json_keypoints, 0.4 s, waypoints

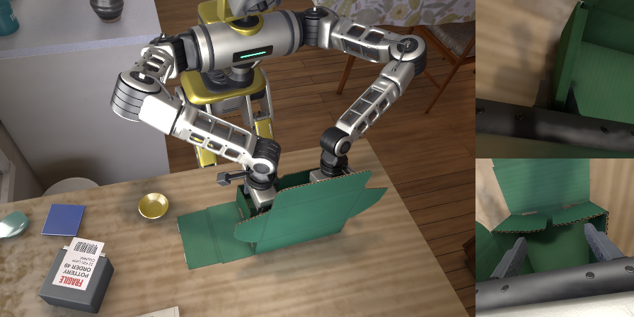R 465 -126 98, -1 0 -100, -100 2 1, 85. L 504 90 23, 37 -3 -93, -7 -100 0, 9. Base. Camera 882 -389 952, -53 26 -81, 36 93 6
{"right": {"points": [466.0, -126.2, 217.7, 517.9, -127.5, 97.4, 412.7, -124.9, 98.0]}, "left": {"points": [459.1, 93.1, 134.8, 502.9, 75.4, 23.5, 504.8, 104.4, 23.4]}, "base": [0.0, 0.0, 0.000]}

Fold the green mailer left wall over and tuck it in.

{"right": {"points": [468.7, -140.1, 249.8, 522.2, -131.7, 130.5, 418.0, -146.6, 129.2]}, "left": {"points": [460.8, 92.8, 129.7, 505.1, 79.9, 18.4, 506.4, 99.8, 18.4]}}
